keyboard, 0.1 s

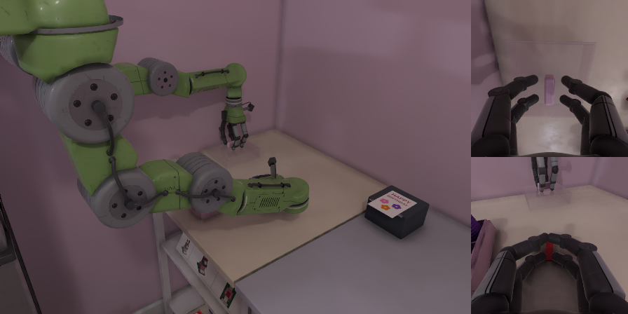R 84 627 993, -27 41 87, 96 0 29, 0, tips 18 -7 144, 18 4 142, -18 10 145, -18 -14 146. L -3 597 1230, 0 100 0, 58 0 -82, 36, tips 18 26 147, 18 -26 147, -18 -26 147, -18 26 147. Base. Camera 654, 0 47 88, 100 -1 0

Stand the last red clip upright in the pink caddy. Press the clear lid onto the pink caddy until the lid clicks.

R> r12
